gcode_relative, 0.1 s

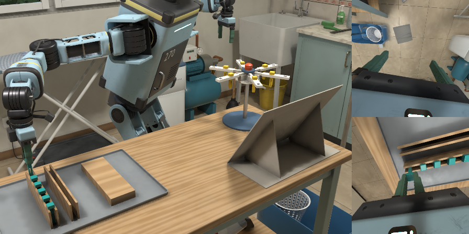R -39 -781 121, 0 -1 -100, 86 -51 1, 17. L 162 539 239, 0 0 -100, -77 64 0, 110. Base. Camera 856 -1549 770, -39 82 -42, 90 43 0

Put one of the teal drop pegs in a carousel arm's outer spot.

T1 G91 G1 X9.3 Y13.2 Z21.2 A0.0 B0.0 C0.0 S8.8
